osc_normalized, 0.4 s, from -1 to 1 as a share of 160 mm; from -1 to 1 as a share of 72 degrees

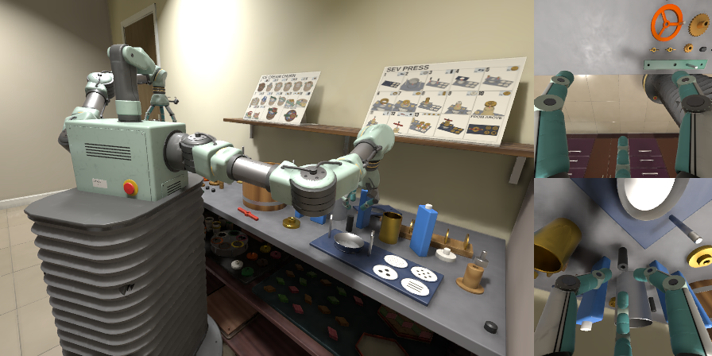R 205 -688 914, 33 6 -94, 30 94 17, 37, tips 0 -27 146, 22 13 147, -23 13 147. L 559 291 1099, 0 0 -100, 0 -100 0, 142, tips 0 82 147, 71 -41 147, -71 -41 147. Base. Camera -600 -573 1213, 93 22 -28, 24 -97 4

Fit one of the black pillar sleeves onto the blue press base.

[0.101, 0.021, -0.298, 0.000, 0.000, 0.000, 0.48, 0.000, 0.000, 0.000, 0.000, 0.000, 0.000, 0.000, 0.000, 0.000, 0.000, 0.000, 0.000, 0.000, 0.000, 0.000, -1.00, 0.000, 0.000, 0.000, 0.000, 0.000, 0.000, 0.000, 0.000, 0.000, 0.000, 0.000, 0.000]
